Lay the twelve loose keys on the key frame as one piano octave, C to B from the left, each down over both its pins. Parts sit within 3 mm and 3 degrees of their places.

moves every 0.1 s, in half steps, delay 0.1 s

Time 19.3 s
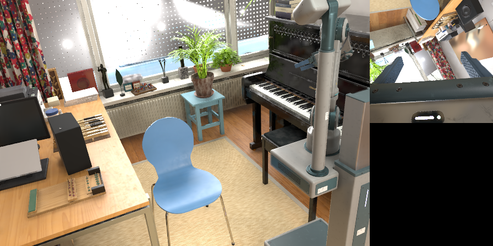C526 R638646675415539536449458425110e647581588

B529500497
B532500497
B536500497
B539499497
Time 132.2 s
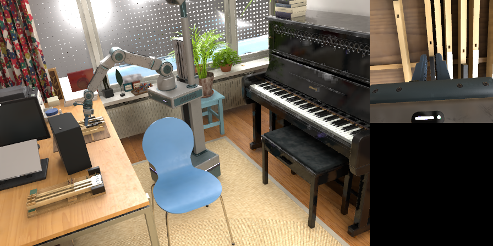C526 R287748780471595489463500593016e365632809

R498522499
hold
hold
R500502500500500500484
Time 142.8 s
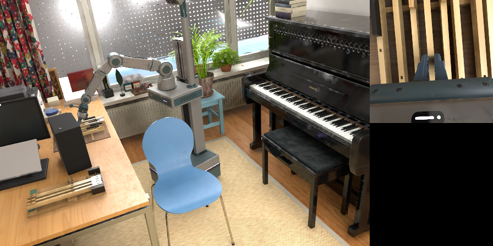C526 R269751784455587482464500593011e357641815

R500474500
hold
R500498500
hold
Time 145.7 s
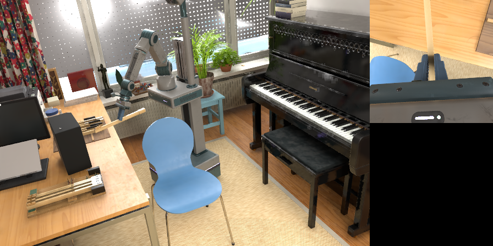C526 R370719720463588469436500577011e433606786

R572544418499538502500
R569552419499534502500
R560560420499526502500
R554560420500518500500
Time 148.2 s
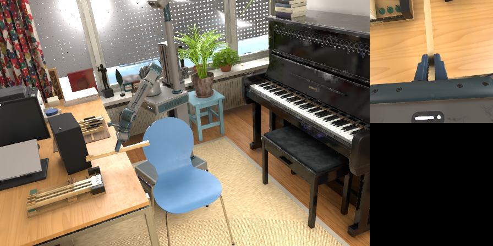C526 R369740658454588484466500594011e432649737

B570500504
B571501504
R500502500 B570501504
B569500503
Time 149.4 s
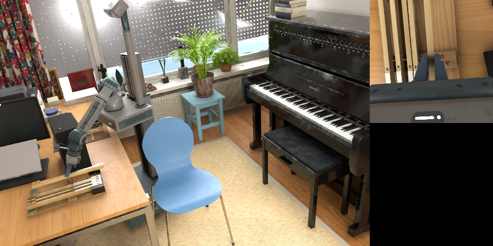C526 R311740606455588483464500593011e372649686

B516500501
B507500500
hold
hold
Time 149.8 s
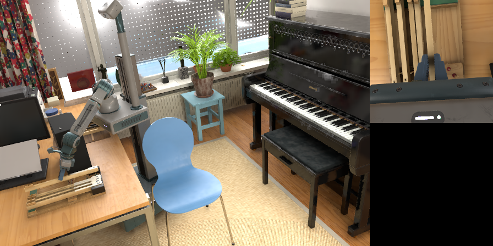C526 R306740600455588482463500593011e367649682

hold
hold
R500502500
R502506501
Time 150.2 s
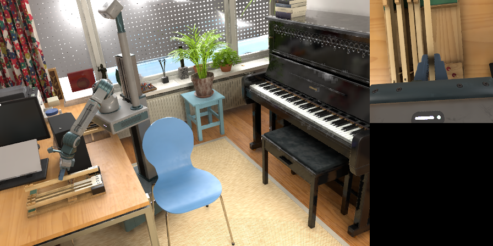C526 R306740601455588482463500593011e367649682

R502512501
R502514501
R502512501
R502512501
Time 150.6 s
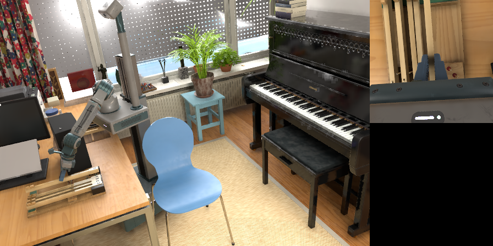C526 R307742601455588482464500593011e367650681

R500512500
R500512500
R500514500
R502514501
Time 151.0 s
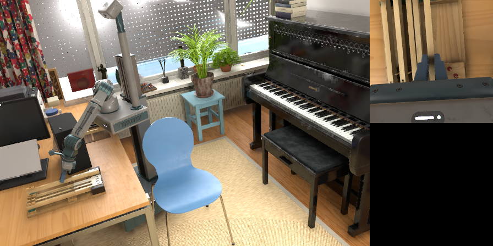C526 R307745601455588482464500593011e367652681

R502514501
R500512500
R500512500
R500512500
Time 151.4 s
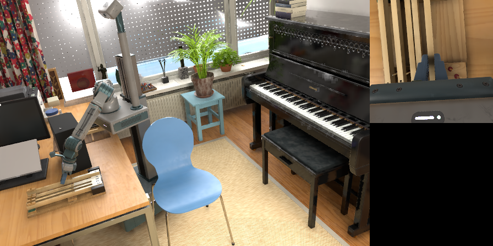C526 R307747601455588482463500593011e367653680

R500514500
R500514500
R500514500
R500512500
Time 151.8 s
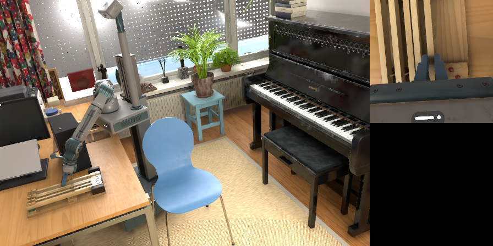C526 R307750601455588482464500593011e367655680

R500510500
R500508500
hold
hold
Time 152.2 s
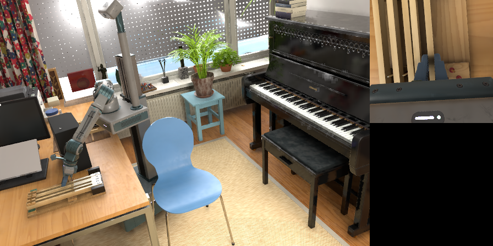C526 R307752601455588482463500593011e367656680

hold
R500502500500500500510
R500502500500500500505
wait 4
R500498500
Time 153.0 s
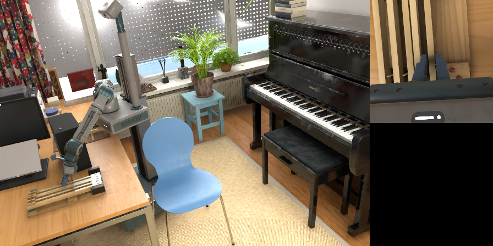C526 R307752601455588482463500593016e367656680

R500490500
R499476502
R503456503
R509442505
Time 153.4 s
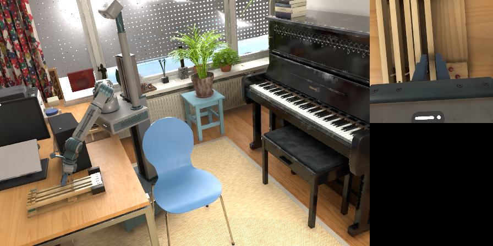C526 R307748601455588482463500593016e367654680

R517438506
R520446510
R517462506
R511478506
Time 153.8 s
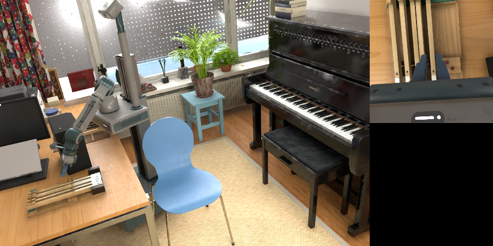C526 R311735602455588482463500593016e370645684

hold
hold
R500502500
hold
R498502499 B499500501
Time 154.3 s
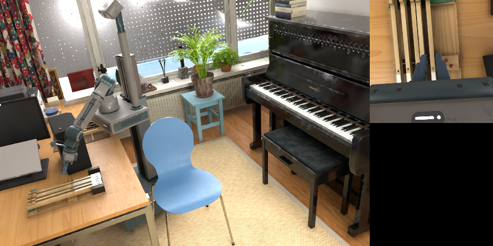C526 R312733603455588482463500593016e371643685

B495500500
B487500500
B478500499
B469500499
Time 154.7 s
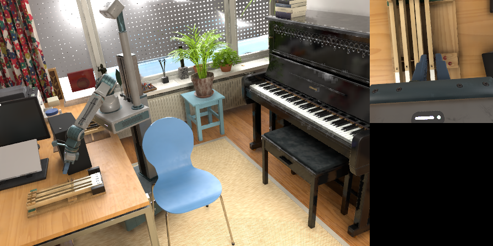C526 R314733605455588483463500593016e372643687

B462500498
B455500497
B449500496
B443500496
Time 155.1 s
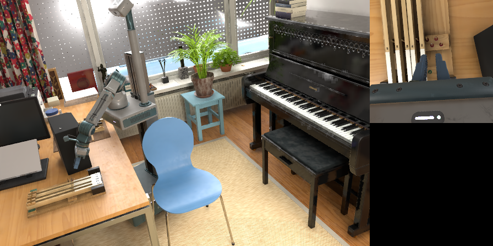C526 R325733614455588483464500593016e384643697

B439500496
B435500496
B432500496
B430501496
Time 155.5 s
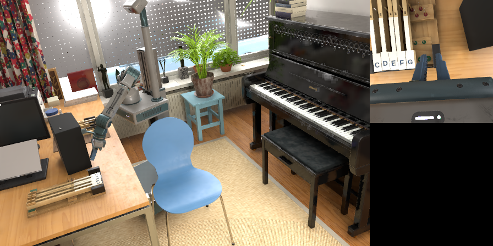C526 R346733634455588483465500594016e403643713

B429501495
B429501497
B431500498
B433500498
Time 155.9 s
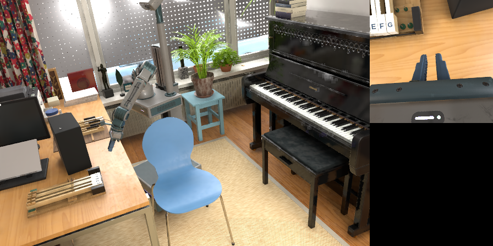C526 R367733654455588484466500594016e426643732

B436500497
B441500496
B446500497
B451500497
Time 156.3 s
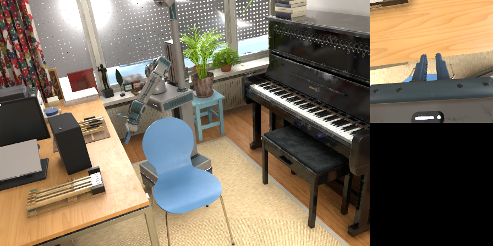C526 R387733671454588484467500594016e447643749

B458500497
B466500498
B473500499
B481500499
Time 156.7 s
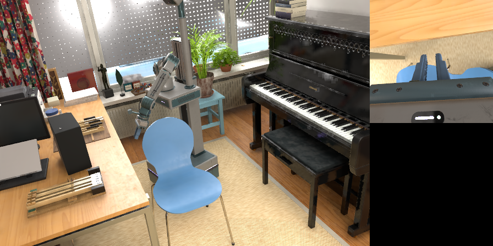C526 R400733682454588484468500595016e461643761

B490500499
hold
hold
hold
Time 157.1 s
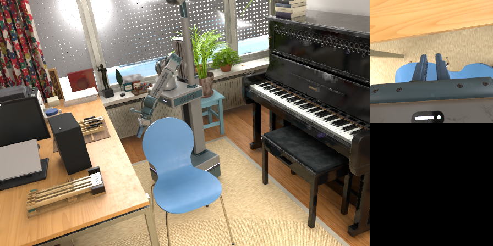C526 R402733684454588484468500595016e465643764

hold
R493500508
R482500519
R463496535
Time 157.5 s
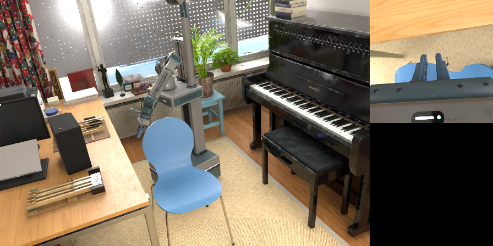C526 R401733685454588484468500595016e465643764

R447492548500498500500
R429490563500494500500
R417488573500488500500
R410488575501478498500
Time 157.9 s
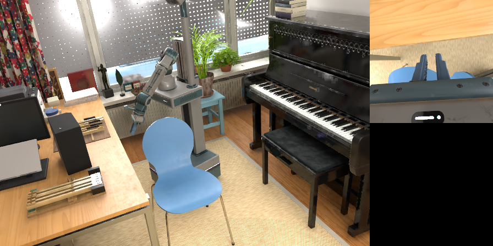C526 R388731697455587483465500594016e460634767

R403488575501468498500
R401490574500462500500
R403490575500462500500
R406490573500466500500
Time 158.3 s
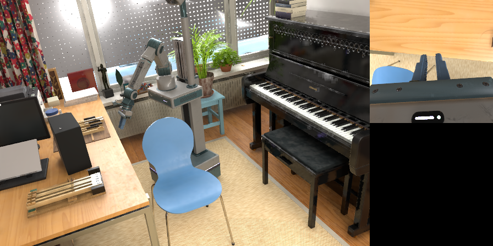C526 R368728713460588473443500582016e438618774

R406490573500472500500
R405492575500482500500
R403492576
R402490578501506498500
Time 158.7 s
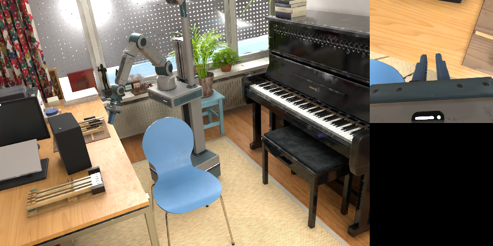C526 R347726729466588466430500571016e409608790

R401490580501516498500
R401490580500522500500
R401492580500524500500
R401496580501524498500
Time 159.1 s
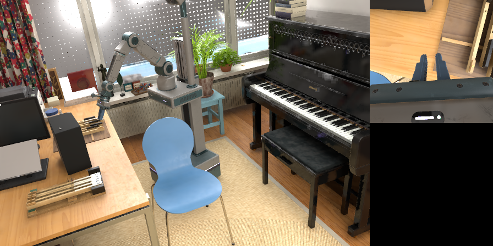C526 R326723747462588471439500579016e396607801

R399502581501524498500
R400508582502522501500
R403512581502518501500
R403516581500516500500
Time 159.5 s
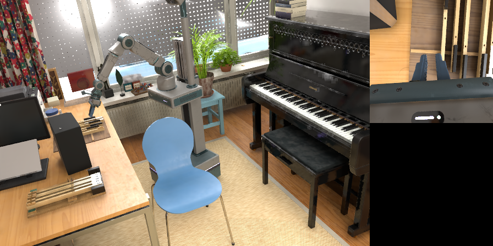C526 R304723764459588478453500588016e386610807

R403520581500512500500
R404528577500510500500
R407534576499508502500
R411544571
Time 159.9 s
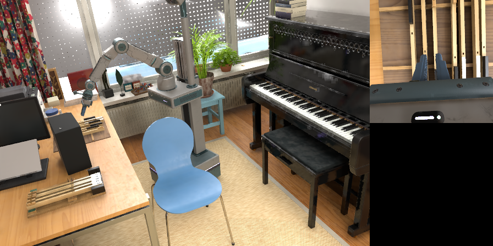C526 R283728781457589482461500592016e372618815

R417552567500502500500
R435558552500502500500
R458558533
R479546516
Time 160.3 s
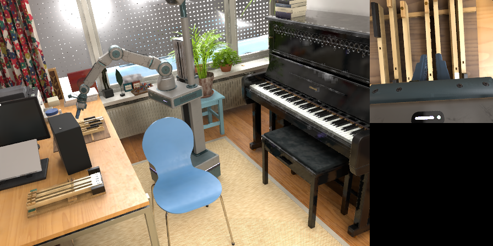C526 R267740795457589483463500593016e359631824

R491532507
R497516503
hold
hold
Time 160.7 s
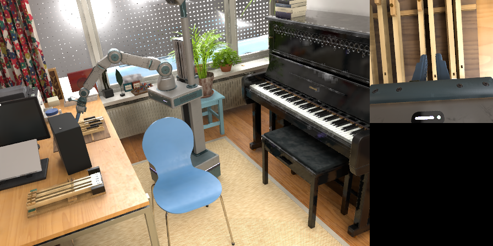C526 R265745796456588482463500593016e356637826

R500508500
R497514501
R495526502
R493534506500502500500
R494540504
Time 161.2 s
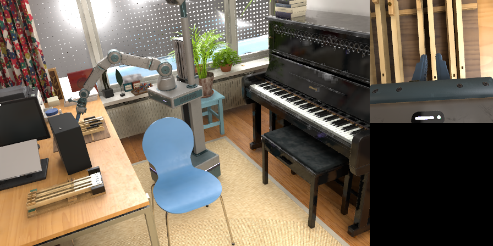C526 R265748796456588482463500593016e355639826

R497538501
R500530500
R500518500
R500508500
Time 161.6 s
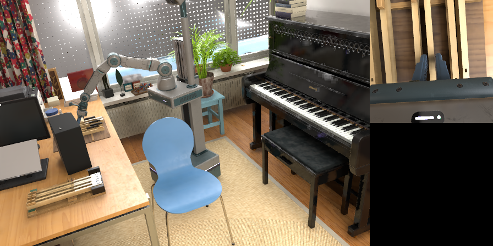C526 R264755797456588483464500593016e353644826

hold
R500502500500500500485
R500502500
hold
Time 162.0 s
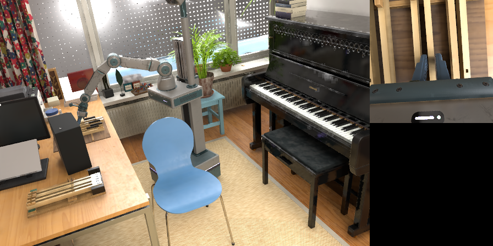C526 R264756797456588483464500593011e352645826

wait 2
R500492500
R500480500
R500464500
R503454499
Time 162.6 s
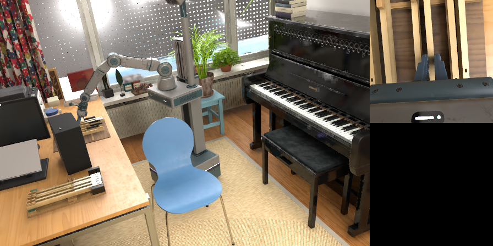C526 R264754797456588483464500593011e353643826

R503460499
R500472500
R498488499
R500498500
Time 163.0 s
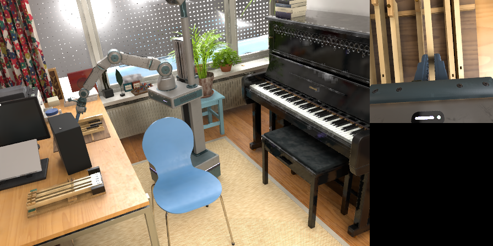C526 R264745797456588483464500593011e355638826

hold
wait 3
R499502502
hold
R499502504
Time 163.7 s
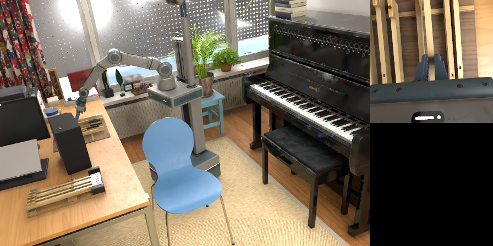C526 R264745797456588483464500593011e355637826

hold
R500500500
hold
R503496499
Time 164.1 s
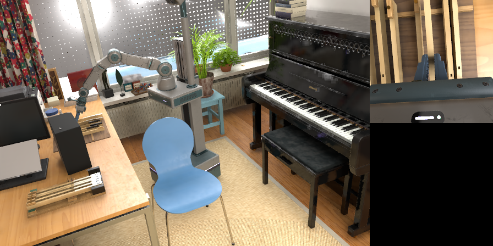C526 R264745797456588483464500593011e355637826

R507488498
R519472496
R533458491
R555448480
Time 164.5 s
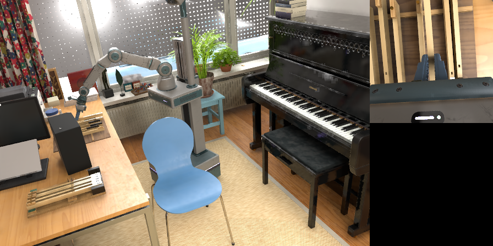C526 R265743797456588483464500593011e357634826

R576442469500498500500
R591444458500496500500
R598450450501492498500
R602458447501490498500
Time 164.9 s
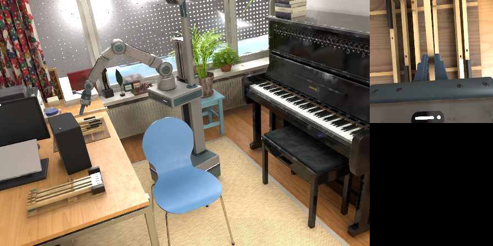C526 R281729790456588482462500593011e368618823

R602464445501488498500
R603468443500484500500
R606472440500478500500
R605478437501474498500
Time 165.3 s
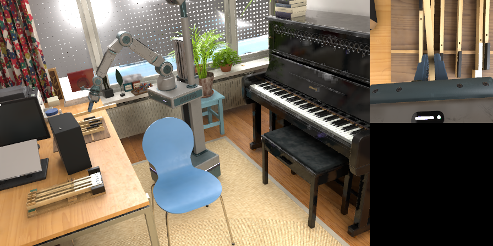C526 R303720778458588478454500589011e383606818

R604482435501472498500
R602488429501474498500
R599490424500476500500
R596492421500482500500
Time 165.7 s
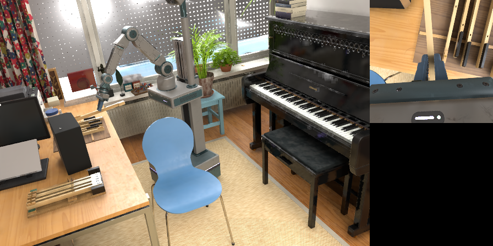C526 R325716764463588471438500578011e395599817

R591494417500490500500
R586498413
R585502410499504497500
R581504411499512497500
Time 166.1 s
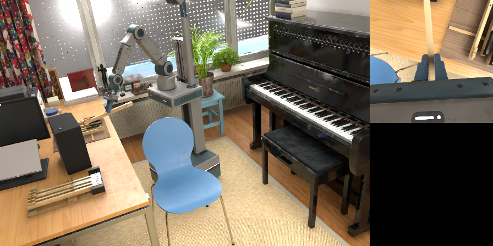C526 R346714746466588468431500572011e408597807

R578508414500518500500
R576516413501522503500
R576524413500526500500
R576532413500528500500e610564424
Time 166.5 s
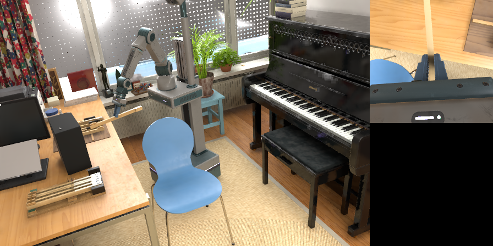C526 R362716727462588472440500580011e428603790

R572540416500528500500
R573546414499528502500
R568550417499524502500
R564554415500518500500
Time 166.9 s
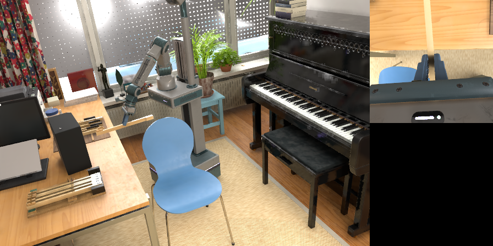C526 R378723708457588481459500591011e449620774

R556556414500512500500
R548554420
R540544429498502499500
R527532446
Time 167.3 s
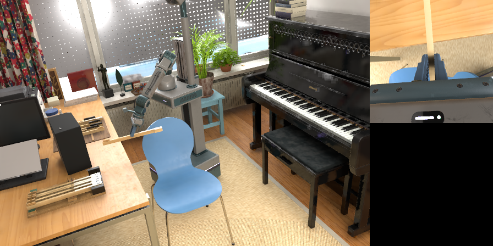C526 R391735690455588486468499595011e457640763

R513522464
R507514481
R503506493
hold
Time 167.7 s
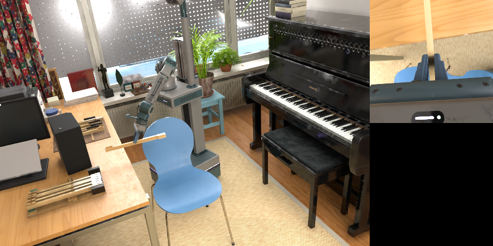C526 R395740681456588485469500595011e457649760

hold
R502500501
R502500501 B504500500
B511500500
B519500501
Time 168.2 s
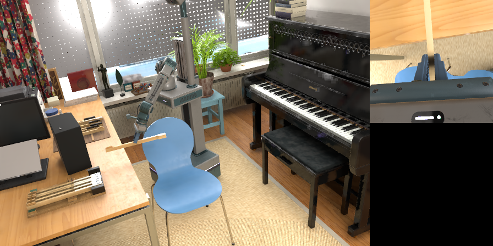C526 R396740681456588485469500595011e456649760

B527500501
B536500502
B543500502
B549500503
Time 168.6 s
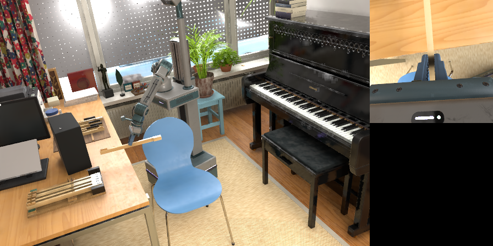C526 R387740674456588485468500595011e448649753

B555500503
B560500504
B564500504
B567500504
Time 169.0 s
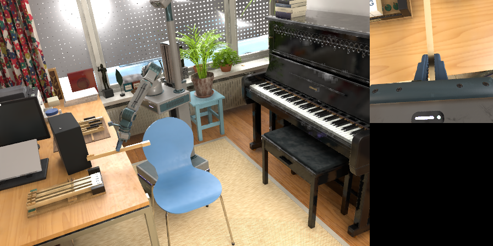C526 R370740659456588485468500595011e430649739

B570500504
B571501504
B571501505
B570500503
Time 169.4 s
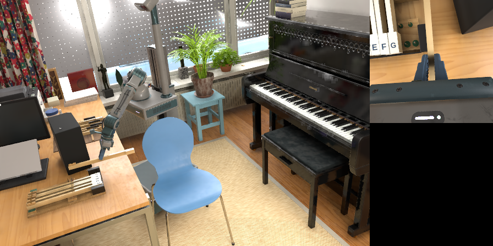C526 R348740640456588484466500594011e408649720

B568500502
B565500503
B562500504
B557500503
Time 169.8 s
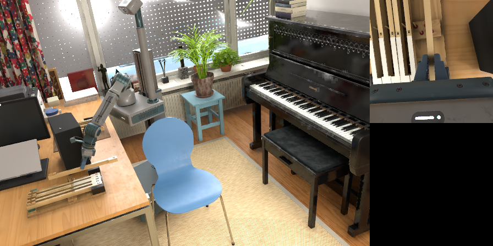C526 R327740620456588484466500594011e386649701

B551500503
B545500503
B538500503
B531500502
